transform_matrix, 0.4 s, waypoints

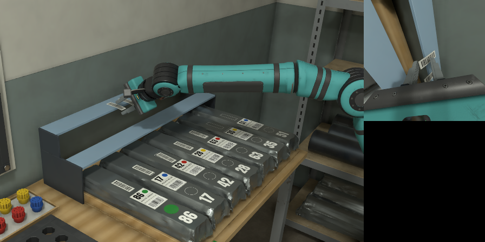R 1061 103 196, 75 -24 -62, 59 -18 79, 30. Camera 509 1312 782, 25 -87 -43, -95 -30 5
matrix: 0.300 0.589 0.750 1.061 0.954 -0.185 -0.236 0.103 -0.001 0.786 -0.618 0.196; gripper: 0.030

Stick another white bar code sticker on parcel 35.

matrix: 0.307 0.595 0.743 1.062 0.952 -0.190 -0.241 0.102 -0.003 0.781 -0.624 0.195
